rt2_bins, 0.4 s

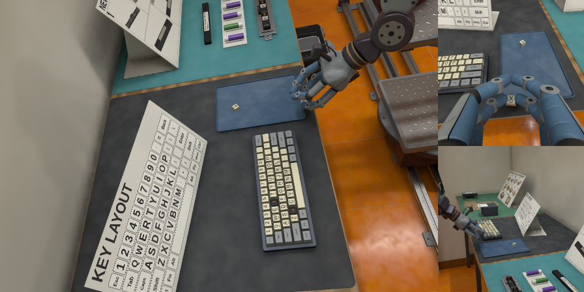R 652 382 71, 73 -5 -68, -7 -100 0, 0, tips 18 -6 146, 18 7 146, -18 13 147, -18 -14 147. Base. Camera 737 960 731, 16 -57 -81, -98 3 -21

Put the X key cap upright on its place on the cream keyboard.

0 145 197 132 129 128 138 255 128 127 129 128 129 128 128 128 128 128 128 128 128 128 128
